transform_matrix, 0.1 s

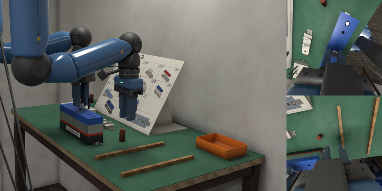R 387 -191 110, 0 0 -100, 0 -100 0, 30. L 318 0 118, 1 0 -100, -98 -21 -1, 23. Base. Camera -248 -1121 415, 59 78 -21, 81 -59 4
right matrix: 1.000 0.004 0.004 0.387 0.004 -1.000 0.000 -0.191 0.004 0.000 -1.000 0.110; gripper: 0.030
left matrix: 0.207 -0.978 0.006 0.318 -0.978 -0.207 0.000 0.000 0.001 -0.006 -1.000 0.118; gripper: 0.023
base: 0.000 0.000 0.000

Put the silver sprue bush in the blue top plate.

left matrix: 0.207 -0.978 0.006 0.318 -0.978 -0.207 0.000 0.000 0.001 -0.006 -1.000 0.113; gripper: 0.000
